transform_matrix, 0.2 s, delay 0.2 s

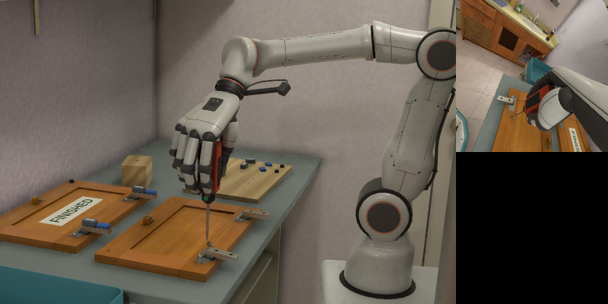R 435 90 965, 2 3 -100, 46 89 4, 35, tips 8 38 175, 30 90 178, 7 99 179, -17 87 173, -40 90 155. Camera 274 1383 1391, 10 -96 -26, -99 -11 3
matrix: -0.886 0.464 0.023 0.435 0.464 0.885 0.034 0.090 -0.005 0.041 -0.999 0.965; gripper: 0.035; thumb: 0.008 0.038 0.175; index: 0.030 0.090 0.178; middle: 0.007 0.099 0.179; ring: -0.017 0.087 0.173; little: -0.040 0.090 0.155

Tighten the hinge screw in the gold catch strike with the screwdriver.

matrix: -0.792 0.610 0.029 0.468 0.611 0.791 0.029 0.064 -0.006 0.041 -0.999 0.979; gripper: 0.020; thumb: 0.016 0.073 0.164; index: 0.029 0.069 0.171; middle: 0.007 0.082 0.173
